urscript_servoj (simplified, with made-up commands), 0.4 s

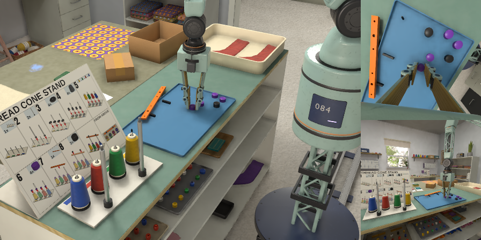R joints 67 48 132 -2 -1 -83, 244 -512 34, 0 0 -100, -30 95 0, 26. Torso joints 277. Base. Camera 1592 202 931, -73 -42 -54, -50 87 1
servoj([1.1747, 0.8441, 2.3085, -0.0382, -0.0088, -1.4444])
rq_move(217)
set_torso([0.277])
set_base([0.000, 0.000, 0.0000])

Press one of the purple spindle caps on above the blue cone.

servoj([1.0771, 0.7930, 2.2455, -0.0050, 0.1022, -1.5008])
rq_move(231)
set_base([0.000, 0.000, 0.0001])
